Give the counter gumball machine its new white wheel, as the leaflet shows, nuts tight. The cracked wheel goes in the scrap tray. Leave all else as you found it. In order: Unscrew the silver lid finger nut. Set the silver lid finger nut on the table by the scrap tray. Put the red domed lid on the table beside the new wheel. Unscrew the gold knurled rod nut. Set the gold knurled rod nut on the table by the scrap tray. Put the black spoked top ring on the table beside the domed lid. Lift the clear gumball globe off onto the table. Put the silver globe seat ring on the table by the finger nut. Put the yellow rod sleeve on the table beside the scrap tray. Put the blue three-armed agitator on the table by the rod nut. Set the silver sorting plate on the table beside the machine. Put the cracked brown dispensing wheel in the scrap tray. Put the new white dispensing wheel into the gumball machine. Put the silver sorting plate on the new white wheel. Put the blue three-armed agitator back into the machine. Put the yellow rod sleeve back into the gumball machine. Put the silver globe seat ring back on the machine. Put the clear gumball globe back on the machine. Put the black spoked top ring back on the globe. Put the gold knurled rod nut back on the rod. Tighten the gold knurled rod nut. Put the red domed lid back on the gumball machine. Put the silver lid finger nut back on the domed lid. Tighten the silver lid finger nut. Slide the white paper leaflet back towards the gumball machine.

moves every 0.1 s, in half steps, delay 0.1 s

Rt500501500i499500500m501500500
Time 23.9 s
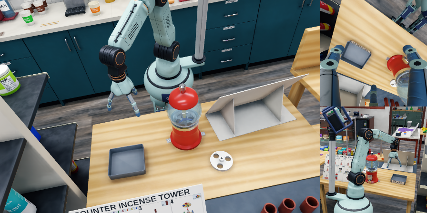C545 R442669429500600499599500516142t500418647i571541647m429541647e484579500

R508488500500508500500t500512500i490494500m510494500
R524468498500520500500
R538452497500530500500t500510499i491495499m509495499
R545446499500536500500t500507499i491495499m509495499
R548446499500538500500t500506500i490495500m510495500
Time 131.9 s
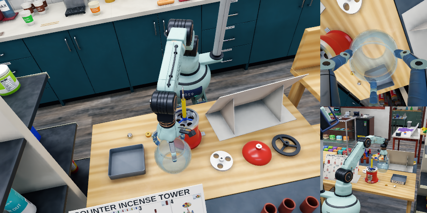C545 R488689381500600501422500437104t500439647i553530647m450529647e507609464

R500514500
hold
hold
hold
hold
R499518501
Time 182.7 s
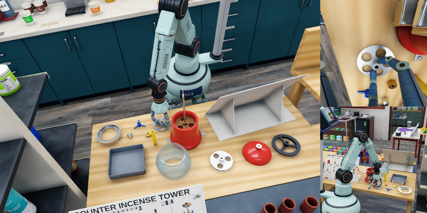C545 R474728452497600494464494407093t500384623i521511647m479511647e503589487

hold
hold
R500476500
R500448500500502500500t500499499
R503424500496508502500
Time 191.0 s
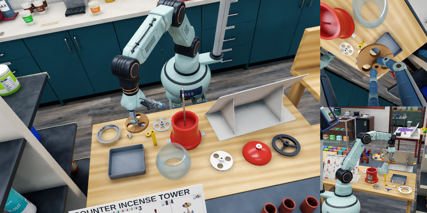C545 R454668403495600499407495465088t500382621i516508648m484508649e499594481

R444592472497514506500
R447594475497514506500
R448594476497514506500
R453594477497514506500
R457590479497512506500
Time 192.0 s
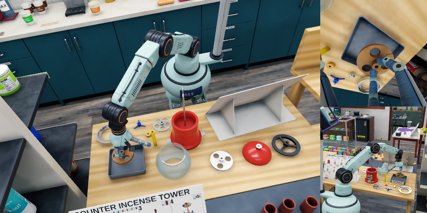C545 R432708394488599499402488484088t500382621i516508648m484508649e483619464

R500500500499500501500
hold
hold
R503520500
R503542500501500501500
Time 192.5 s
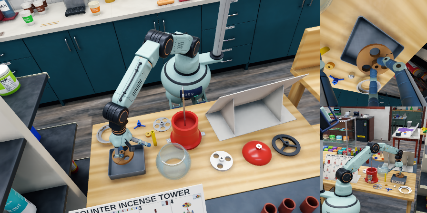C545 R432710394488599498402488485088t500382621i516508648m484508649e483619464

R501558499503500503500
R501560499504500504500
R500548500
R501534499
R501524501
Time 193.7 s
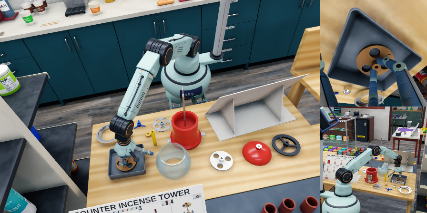C545 R432725393486599501402486484089t500382621i517509648m482509649e482627460

R500502500i504502500m497502500
Rt500500501i503502499m498502499
Ri503502499
hold
Rt500499499i500501500m500501499
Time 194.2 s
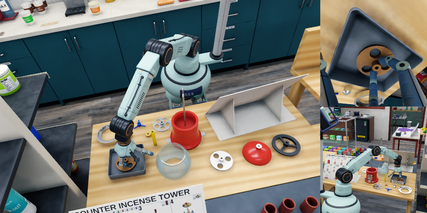C545 R432725393486599501402486484095t500382622i522511647m479511648e482627460

Ri500501500m500501499
hold
hold
R500472500
R500444500
R501426501500498500500
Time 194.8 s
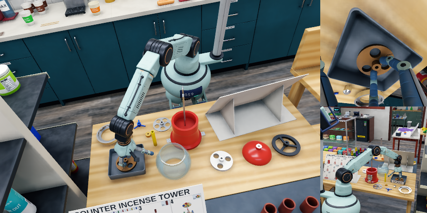C545 R432722393486599501402486484096t500381621i522512647m479512647e483624461

R508420500500496500500
R530418498500490500500
R554416496501486499500
R575424496501484499500
R586434496500482500500
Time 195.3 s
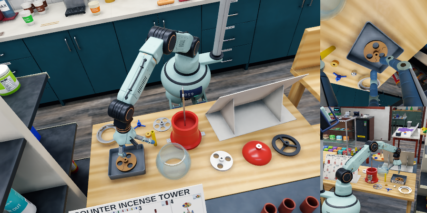C545 R439702393486599500404486478096t500381621i522512647m479512647e488614465

R597446496500482500500
R602456494500482497500
R605470494500482497500
R610478494501482499500
R613486494501482499500
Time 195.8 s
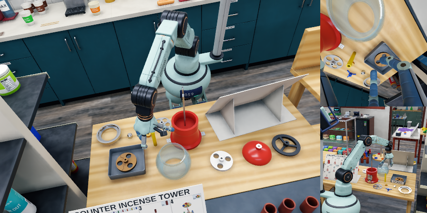C545 R468688392486599496409486460096t500381620i522512647m479512647e505600472

R610496494500482497500
R610506494500482497500
R609514495500482497500
R610522494500482497500
R607528494499482499500
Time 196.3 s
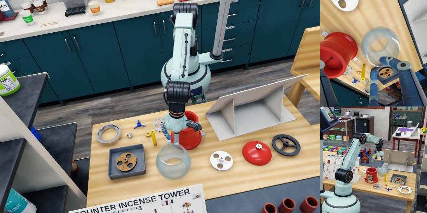C545 R495688390488599494416487447096t500381620i522512647m479512647e514597474

R605536494499482499500
R600542496500482497500
R599550494500482497500
R596558494500482497500
R592562496500482497500
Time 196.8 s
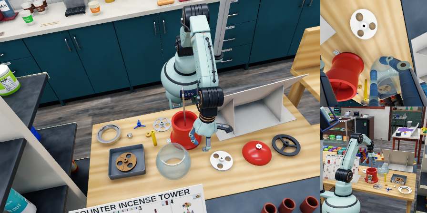C545 R523699388490599492426487434096t500381620i522512647m479512647e524600471

R585564498500482497500
R565556498499486499500
R541540497499490499500
R520522499
R506506500
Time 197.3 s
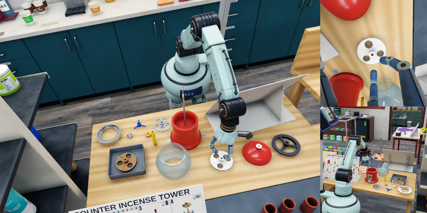C545 R543714387492599491436488424096t500381620i522512647m479512647e532607466

hold
hold
hold
R500520503
R502538507
R502544507
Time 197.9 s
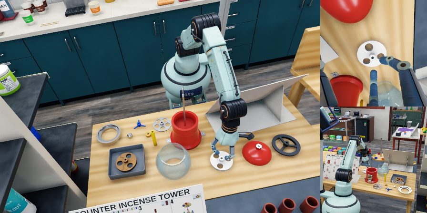C545 R543716387493599491437488424096t500381620i522512647m479512647e533608465

R502538504
R500534503
R500528503
R500514500
hold
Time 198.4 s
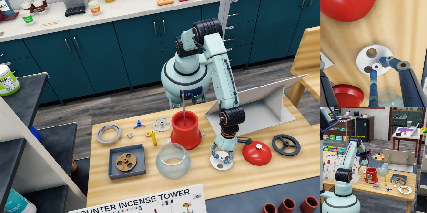C545 R544726389492599491437488424096t500381620i522512647m479512647e534612462

R500500500
hold
hold
Ri497498501m503498501
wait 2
Ri496498500m504497500
Ri495498499m505497499
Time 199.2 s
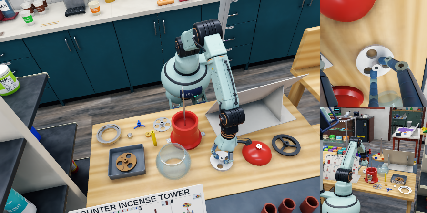C545 R544726389493599491437488424092t500381620i519511648m482511648e533612462

Ri495497499m505497499
Ri495497499m506497498
Ri495498499
hold
Rm505499498
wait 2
R500478500
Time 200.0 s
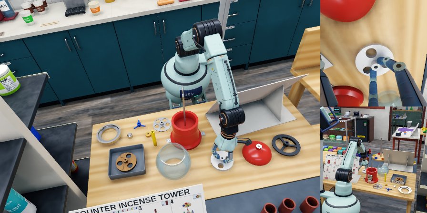C545 R544726389493599491437488424088t500381620i517508648m484508648e533612462

R500452500
R500422500500504500500
R497404503500510500500
R496392504500514500500
R492390506501516501500
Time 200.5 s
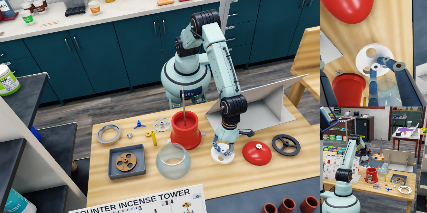C545 R543709389492599491433488427088t500381620i517508649m484508648e532605468

R489388509501516501500
R485390513501516501500
R484394517500516500500
R481394520500516500500
R475396523501516501500
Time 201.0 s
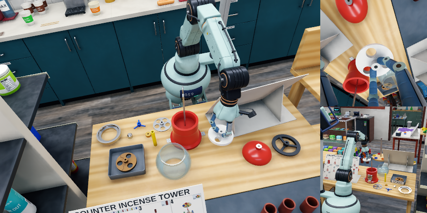C545 R540679393491599492423488437088t500381620i517508649m484508648e529594479

R471400528501516501500
R467402532501516501500
R461404538501516501500
R455412545500516500500
R449418551500516500500
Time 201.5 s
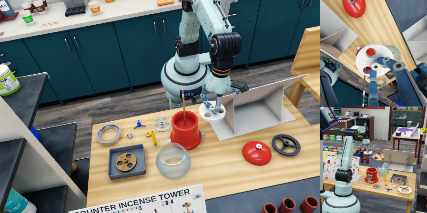C545 R531652402490599493415488450088t500381620i517508649m484508648e525586490

R442428558501516501500
R435440563501516501500
R430458569501516501500
R431474570503514500500
R444490557501512501500
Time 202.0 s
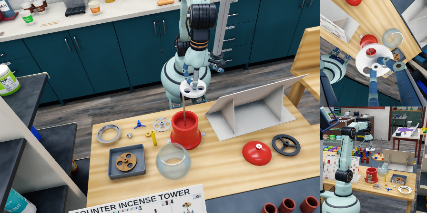C545 R514636419489599495408488463088t500381620i517508649m484508648e521578507

R460504539501510501500
R479506519
hold
R500500500
hold
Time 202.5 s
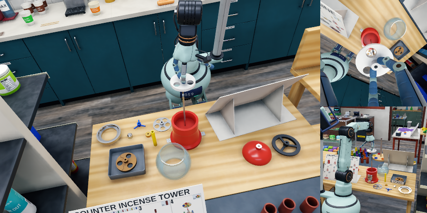C545 R507636426489599496406488468088t500381620i517508649m484508648e521576515

hold
R497510500498500496500
R493518499498500493500
R493522499498500493500
R497522500
R500520500
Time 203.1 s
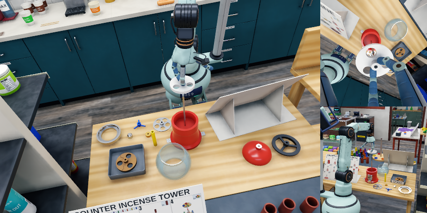C545 R506640426493600495406492468088t500381620i517508649m484508648e521576515

R500516500
R500510500
hold
hold
hold
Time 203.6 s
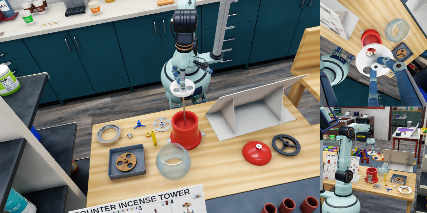C545 R506643426493600495406492468088t500381620i517508649m484508648e521576515

R500522500
R500548500
R500560500
R500560500
R501552501496500510500
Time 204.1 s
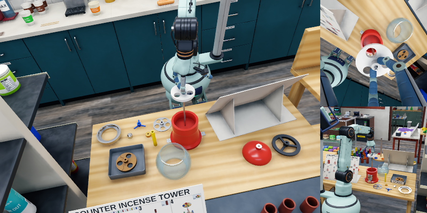C545 R506653426493600495406492468088t500381620i517508649m484508648e521576514

R501544501494500521500
R504538501491500530500
R504536501491500533500
R504534501490500534500
R504536501491500533500
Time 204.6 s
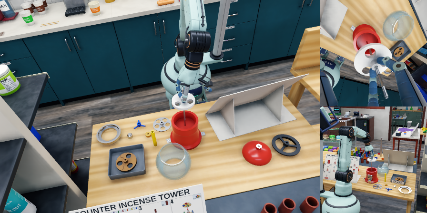C545 R506664426473596490409471469087t500381620i517508649m484507648e521576514

R504552501495500520500
R500572500
R499592501
R499600501
R500600500
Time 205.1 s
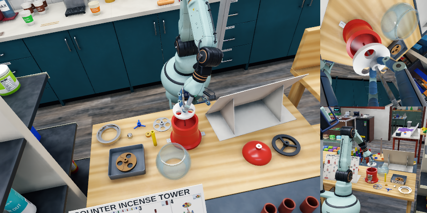C545 R506680426459590487415457471087t500381620i517507648m484507648e523578507

R500592500
R500568503
R500542503
R500526500
R500518500
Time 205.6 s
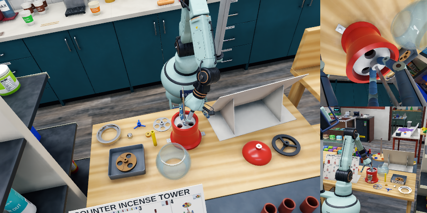C545 R506701426459590487415457471087t500381620i517507648m484507648e524583495

R500510500
hold
R499502501t500499499i496499499
hold
Rt500503503i504502500m497502499
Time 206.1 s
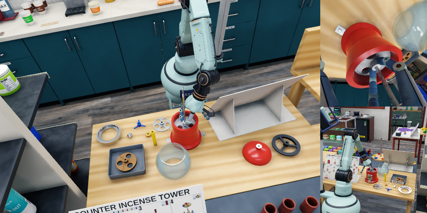C545 R506704426459590486415457471088t500381620i517508648m484507648e524584494

Rt500501501i503502500
hold
Ri504503500m495502501
Rt500498498m497501501
Ri504502501
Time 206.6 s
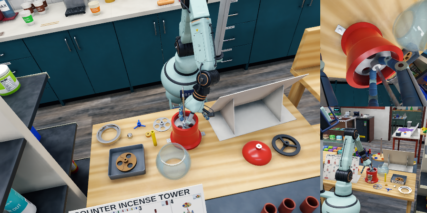C545 R506704426459590486415457471094t500382621i521511648m479510647e524584493

Rt500499499i501501500m500501500
Rt500501501i499500499m500502499
hold
Ri499501499
Rt500499499
Rm500501500
hold
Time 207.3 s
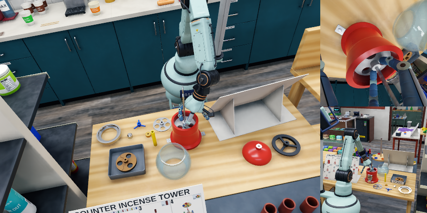C545 R506704426459590487415457471095t500381621i521512647m479512647e524584493

R500496500t500501501
R503476500t500501501
R504454501500500497500
R510442504t500499499
R520440505
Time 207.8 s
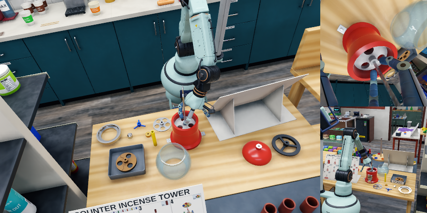C545 R507697427460591486414458471095t500382621i521512647m479512647e524582497

R543448513
R561458522501498499500t500500501
R564464528503492497500
R556468531503486494500
R524474536503482494500t500499499
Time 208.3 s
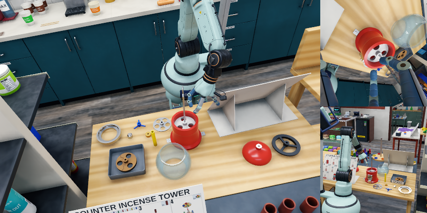C545 R521684433463592485415460465095t500382622i521512647m479512647e524577510

R487484540504480493500
R447500541505476491500
R419512542507470490500
R405524540508466488500
R403534535508464488500
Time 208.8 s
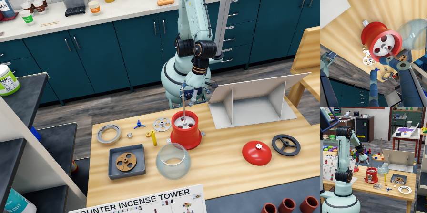C545 R510684443473595481423468446096t500381621i521512647m479512647e520574523

R407544528508464491500
R409552524510464493500
R411562521510464493500
R419570519510464493500
R428580518511462494500
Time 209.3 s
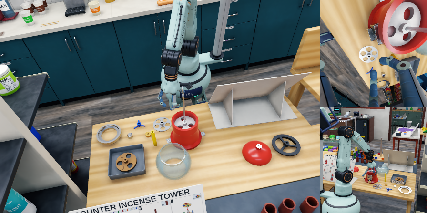C545 R483700450489598483445480419096t500381621i521512647m479512647e519576513

R444584513513464495500
R465574508508472497500
R480558503506478497500
R493530502503488500500
R499510501
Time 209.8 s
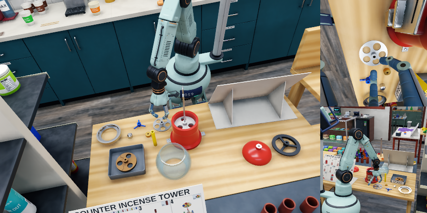C545 R474717452496599489464488407096t500381621i521512647m479512647e508583497

hold
hold
hold
R500518500500496500500
R500538500500494500500
R499544499500494500500
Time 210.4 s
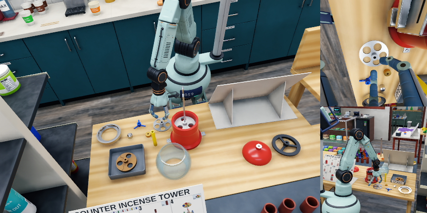C545 R474719453496599488466488407096t500381621i521512647m479512647e506584494

R500538500500494500500
R501532499
R501526499
R500514500
hold
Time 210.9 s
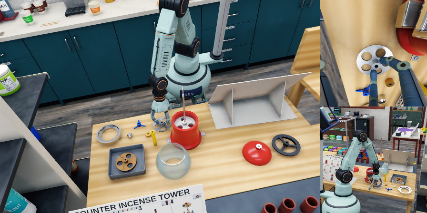C545 R474728452496599489469488406096t500381621i521512647m479512647e503588488

hold
hold
hold
Ri497498501m503498501
hold
hold
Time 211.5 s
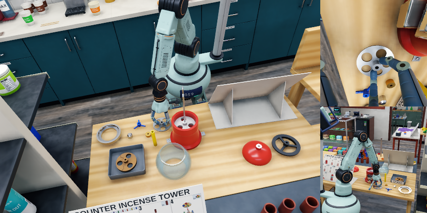C545 R474729452496599488469488406094t500381621i520512648m480512647e503589488

Ri496497500m503498500
Ri496497500m504498500
Ri495497499m504498500
Ri494497498m504498499
Rm505497499
